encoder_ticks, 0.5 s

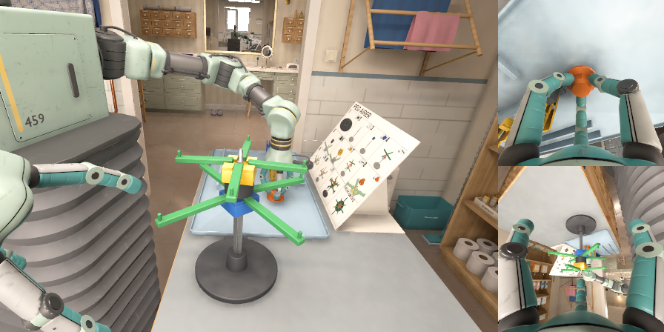R joints 78 80 -64 136 -94 79 80, 350 -232 268, 18 55 -82, -70 65 29, 142, tips 0 -82 147, 71 41 146, -71 41 146. L joints 77 58 -97 97 -124 86 -60, 476 356 30, 0 0 -100, 24 -97 0, 27, tips 0 21 146, 18 -10 147, -20 -11 146. Torso joints 426. Base. Camera 552 -399 471, -19 88 -43, 97 24 5
2935,2964,1315,3600,980,2945,2962,142,0,-82,147,71,41,146,-71,41,146,2921,2703,940,3149,632,3023,1368,27,0,21,146,18,-10,147,-20,-11,146,426,0,0,2048

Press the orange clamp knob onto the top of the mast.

2935,2964,1314,3599,981,2945,2961,142,0,-83,147,71,41,146,-71,41,146,3088,2726,962,3224,658,3221,1397,13,0,9,141,2,-1,139,-5,-3,139,426,0,0,2048
